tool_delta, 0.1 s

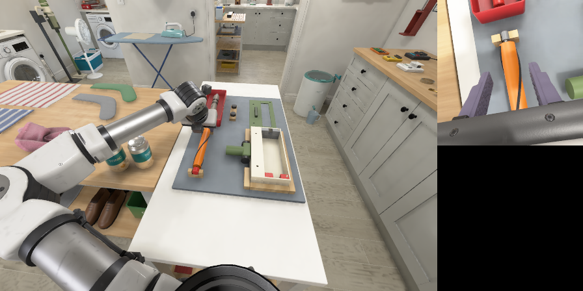R -55 409 534, 7 83 55, 99 0 -13, 50. Base. Camera 513, 0 68 73, 100 0 0

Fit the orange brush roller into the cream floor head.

R494499520500500500500
